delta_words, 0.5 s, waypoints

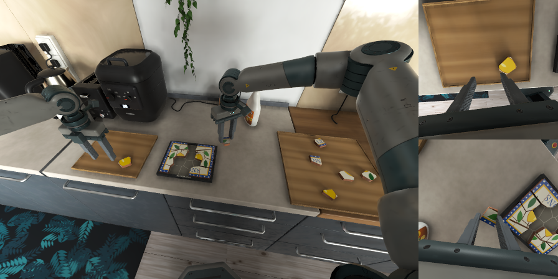R 75 514 502, 1 100 0, -90 0 -43, 41. L -420 515 400, 0 100 0, 100 0 -8, 63. Base. Head -6 46. Camera 587, 0 72 69, 100 0 0

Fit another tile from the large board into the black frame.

R left 138 down 17 near 3 cw 11 close 10 L right 0 B500500500 E501500
